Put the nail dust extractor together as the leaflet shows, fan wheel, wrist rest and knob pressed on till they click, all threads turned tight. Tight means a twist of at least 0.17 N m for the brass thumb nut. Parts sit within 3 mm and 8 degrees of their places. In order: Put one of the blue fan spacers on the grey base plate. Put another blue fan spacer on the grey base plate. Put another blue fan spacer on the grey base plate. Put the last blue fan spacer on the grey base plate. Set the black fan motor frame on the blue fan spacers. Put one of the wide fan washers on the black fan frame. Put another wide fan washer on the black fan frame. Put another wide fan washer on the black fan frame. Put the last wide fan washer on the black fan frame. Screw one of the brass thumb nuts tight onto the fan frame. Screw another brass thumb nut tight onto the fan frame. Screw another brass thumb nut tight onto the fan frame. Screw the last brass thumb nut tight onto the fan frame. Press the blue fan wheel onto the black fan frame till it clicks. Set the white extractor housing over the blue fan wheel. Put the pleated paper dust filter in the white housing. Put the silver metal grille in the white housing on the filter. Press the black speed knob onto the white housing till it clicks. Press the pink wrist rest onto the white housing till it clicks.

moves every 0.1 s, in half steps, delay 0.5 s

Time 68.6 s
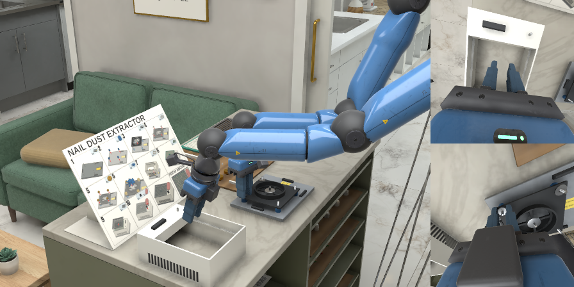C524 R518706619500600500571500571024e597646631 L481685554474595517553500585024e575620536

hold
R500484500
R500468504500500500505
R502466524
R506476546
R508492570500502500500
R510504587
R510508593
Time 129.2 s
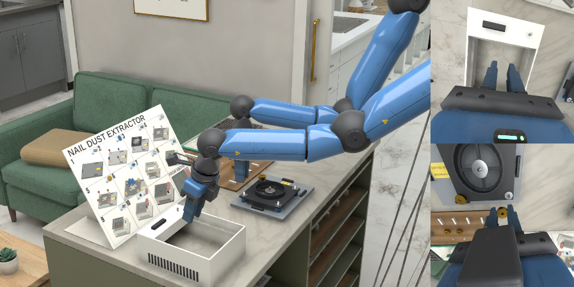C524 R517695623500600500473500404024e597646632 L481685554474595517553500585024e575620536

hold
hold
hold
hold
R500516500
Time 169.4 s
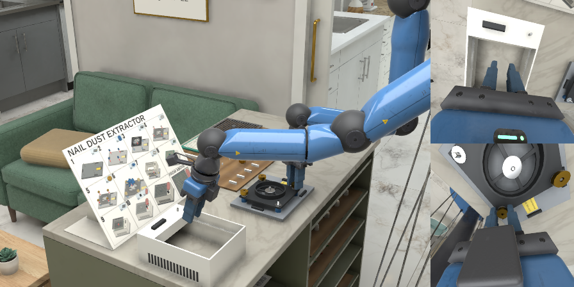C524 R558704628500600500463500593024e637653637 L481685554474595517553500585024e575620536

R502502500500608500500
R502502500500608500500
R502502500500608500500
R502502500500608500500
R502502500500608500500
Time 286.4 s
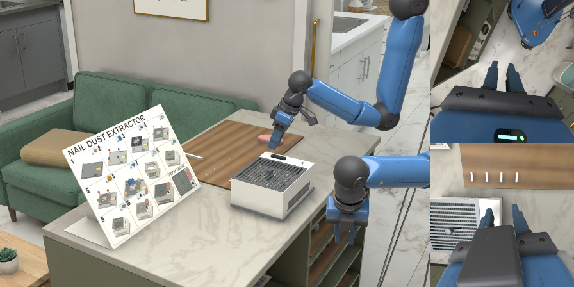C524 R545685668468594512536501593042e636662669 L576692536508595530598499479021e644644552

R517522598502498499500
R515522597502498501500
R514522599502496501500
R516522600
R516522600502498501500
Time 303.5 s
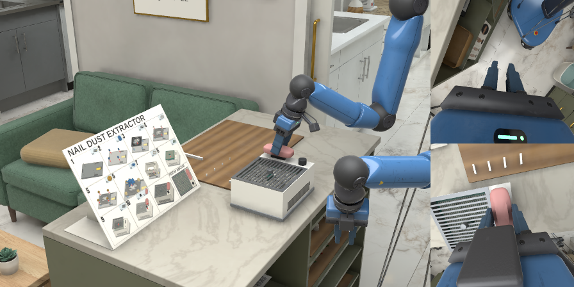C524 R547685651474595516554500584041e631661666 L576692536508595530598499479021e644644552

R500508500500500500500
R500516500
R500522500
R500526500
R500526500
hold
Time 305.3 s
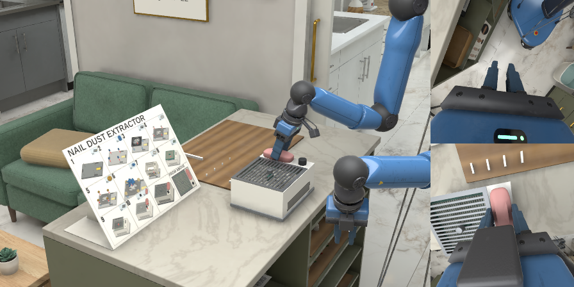C524 R547687651473595517554500584041e632662666 L576692536508595530598499479021e644644552

R501500498
hold
hold
hold
hold
hold
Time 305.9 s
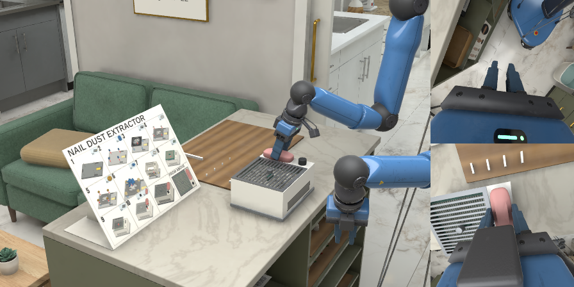C524 R547688651473595517554500584042e632662666 L576692536508595530598499479021e644644552

R501478502
R503456505500500500526
R513454520
R526464540
R539476563
R548486575
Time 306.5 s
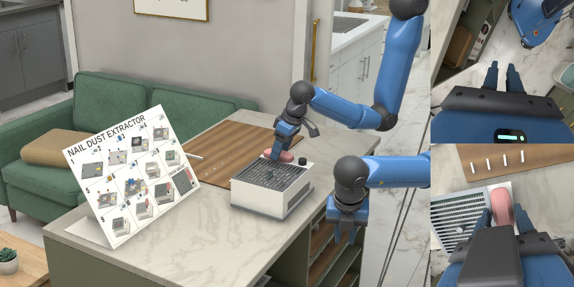C524 R547686651474595516554501584054e631662666 L576692536508595530598499479021e644644552

R552488581
R552490583
R551490580
R546490575
R536492558
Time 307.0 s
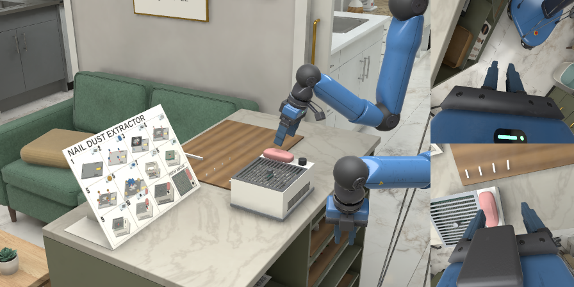C524 R555677664473595516554501584080e637662669 L576692536508595530598499479021e644644552

R524494540
R511498520
R504500507
hold
R500500500
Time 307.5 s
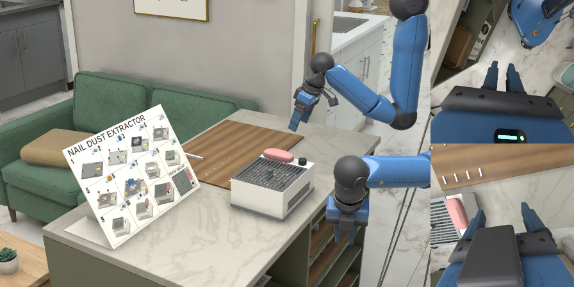C524 R568674684473595516554501584080e650662670 L576692536508595530598499479021e644644552

hold
hold
hold
hold
hold
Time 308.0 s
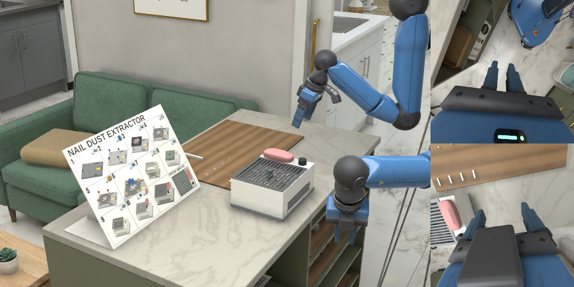C524 R569674687474595516554501584080e651662669 L576692536508595530598499479021e644644552

hold
hold
hold
hold
hold
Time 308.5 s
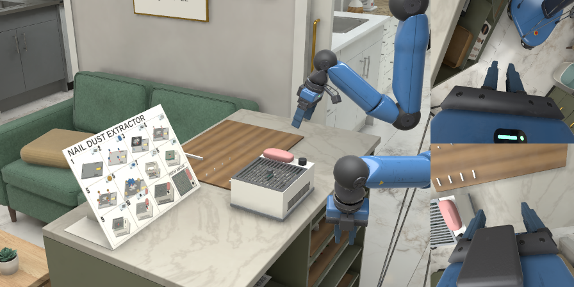C524 R569674687474595516554500584080e651662669 L576692536508595530598499479021e644644552

hold
hold
hold
hold
hold
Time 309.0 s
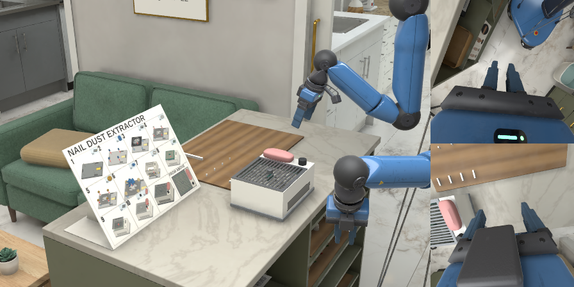C524 R569674687474595516554500584080e651662669 L576692536508595530598499479021e644644552

done
